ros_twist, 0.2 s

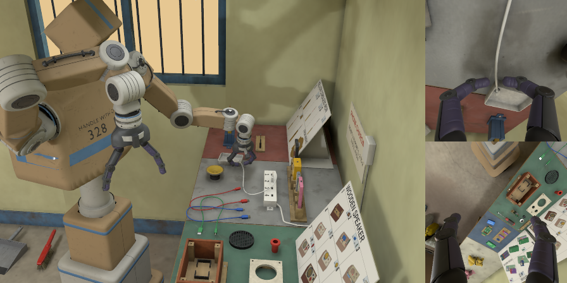R 342 -259 1251, 0 0 -100, 64 77 0, 126, tips 0 -74 146, 0 74 147. L 365 559 817, -12 19 -97, -84 -55 0, 20, tips 0 19 130, 0 -18 131. Base. Camera 858 -1056 1854, -32 82 -48, 93 36 -1

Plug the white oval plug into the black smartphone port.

right_twist: {linear: {x: 0.000, y: 0.000, z: 0.000}, angular: {x: 0.00, y: 0.00, z: 0.00}}
right_gripper: {position: 0.126}
right_thumb: {thumb_x: 0.000, thumb_y: 0.000, thumb_z: 0.000}
right_index: {index_x: 0.000, index_y: 0.000, index_z: 0.000}
left_twist: {linear: {x: 0.000, y: 0.000, z: 0.000}, angular: {x: 0.00, y: 0.00, z: 0.00}}
left_gripper: {position: 0.010}
left_thumb: {thumb_x: 0.000, thumb_y: -0.025, thumb_z: 0.000}
left_index: {index_x: 0.000, index_y: 0.025, index_z: 0.000}
cmd_vel: {linear: {x: 0.000, y: 0.000}, angular: {z: 0.00}}
